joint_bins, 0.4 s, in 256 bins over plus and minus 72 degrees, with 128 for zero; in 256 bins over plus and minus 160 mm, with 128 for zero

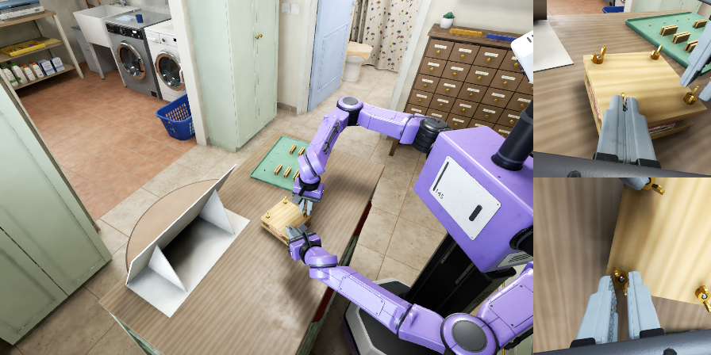R joints 92 50 86 103 -56 -105 -152, 502 -199 89, 0 0 -100, 86 -52 0, 16. L joints 72 21 89 77 127 27 -72, 576 -128 75, 18 -91 -37, -98 -20 0, 2. Torso joints 776. Base. Camera 771 449 868, -14 -73 -67, -98 20 -1

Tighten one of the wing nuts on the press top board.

124 128 129 129 124 130 109 42 128 128 128 128 128 128 128 0 128 128 128 128
